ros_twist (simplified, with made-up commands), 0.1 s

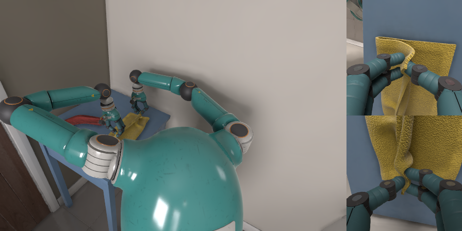R 579 39 855, -5 -15 -99, 57 81 -15, 0, tips 0 -7 143, 12 9 146, -12 7 145. L 400 186 866, -16 -23 -96, 56 78 -28, 0, tips 0 5 143, 12 -7 145, -12 -7 145. Base. Camera -285 204 1530, 73 -32 -60, -28 -95 16

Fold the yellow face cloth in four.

right_twist: {linear: {x: 0.056, y: 0.090, z: -0.078}, angular: {x: 0.08, y: -0.11, z: -0.05}}
right_gripper: {position: 0.000}
right_thumb: {thumb_x: 0.000, thumb_y: 0.000, thumb_z: 0.000}
right_index: {index_x: 0.000, index_y: 0.000, index_z: 0.000}
right_middle: {middle_x: 0.000, middle_y: 0.000, middle_z: 0.000}
left_twist: {linear: {x: 0.070, y: 0.108, z: -0.095}, angular: {x: 0.00, y: 0.00, z: 0.00}}
left_gripper: {position: 0.000}
left_thumb: {thumb_x: 0.000, thumb_y: 0.000, thumb_z: 0.000}
left_index: {index_x: 0.000, index_y: 0.000, index_z: 0.000}
left_middle: {middle_x: 0.000, middle_y: 0.000, middle_z: 0.000}
cmd_vel: {linear: {x: 0.000, y: 0.000}, angular: {z: 0.00}}
